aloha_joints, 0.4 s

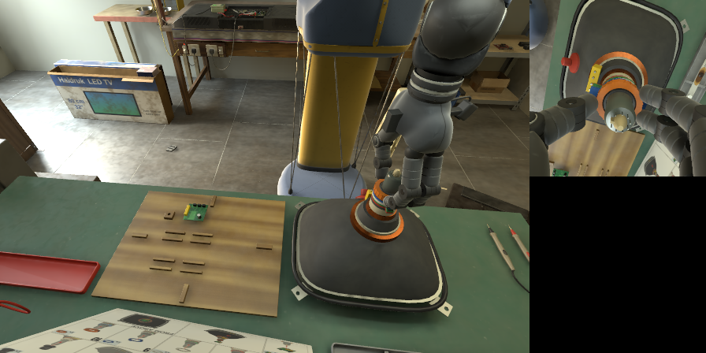R joints 102 20 -102 86 -82 12 142, 842 -30 266, 0 1 -100, 97 24 1, 43, tips 0 -33 176, 15 33 178, -15 32 178. Torso joints 717. Base. Camera 1207 -216 625, -71 -9 -70, -11 99 -1
[1.785, 0.344, -1.783, 1.503, -1.434, 0.205, 2.478, 0.29, 0.000, -0.033, 0.176, 0.015, 0.033, 0.178, -0.015, 0.032, 0.178, 0.717, 0.000, 0.000, 0.000]

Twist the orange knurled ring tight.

[1.780, 0.345, -1.779, 1.503, -1.436, 0.199, 2.692, 0.33, 0.000, -0.037, 0.177, 0.015, 0.036, 0.178, -0.015, 0.036, 0.178, 0.718, 0.000, 0.000, 0.000]
